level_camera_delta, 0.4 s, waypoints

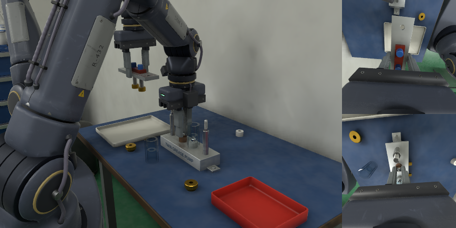R 22 308 754, 0 100 0, 84 0 54, 12. L -104 184 915, 0 100 0, -84 0 -54, 43. Base. Camera 367, -1 33 94, 100 3 0

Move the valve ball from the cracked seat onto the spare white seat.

R519472511500500500497 L500499500500500500482
